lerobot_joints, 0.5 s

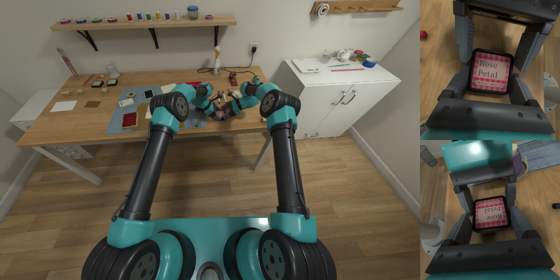R joints 3 71 51 41 67 67, 783 -113 39, 0 84 -54, 100 0 0, 75. L joints -13 77 50 28 52 86, 783 -71 22, 0 -67 -74, -100 0 0, 76. Camera 43 -2 742, 59 -1 -81, -2 -100 0
{"right_j1.pos": 3.4, "right_j2.pos": 71.3, "right_j3.pos": 50.6, "right_j4.pos": 41.1, "right_j5.pos": 67.1, "right_j6.pos": 66.8, "right_grip.pos": 80, "left_j1.pos": -13.0, "left_j2.pos": 76.6, "left_j3.pos": 49.7, "left_j4.pos": 27.8, "left_j5.pos": 51.7, "left_j6.pos": 86.0, "left_grip.pos": 81}

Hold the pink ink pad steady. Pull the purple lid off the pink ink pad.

{"right_j1.pos": 3.6, "right_j2.pos": 71.3, "right_j3.pos": 50.5, "right_j4.pos": 41.6, "right_j5.pos": 67.8, "right_j6.pos": 66.6, "right_grip.pos": 64, "left_j1.pos": -13.1, "left_j2.pos": 76.6, "left_j3.pos": 50.0, "left_j4.pos": 27.6, "left_j5.pos": 51.3, "left_j6.pos": 86.2, "left_grip.pos": 80}
